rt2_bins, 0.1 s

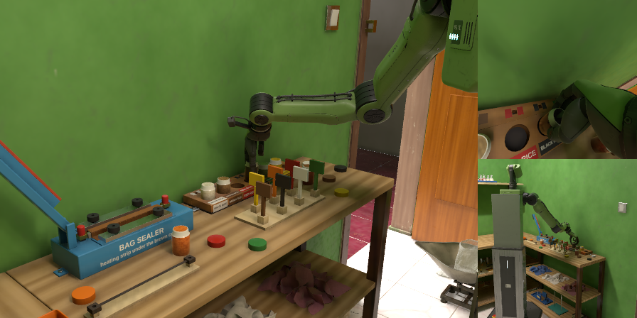R 435 -536 872, 0 0 -100, 0 -100 0, 33, tips 15 21 124, 24 69 125, 6 69 126, -10 43 56. Base. Camera 546 795 1320, -5 -95 -30, -100 5 1

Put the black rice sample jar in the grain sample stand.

0 128 128 128 128 128 129 207 128 128 128 128 128 128 128 128 128 128 128 128 128 128 128
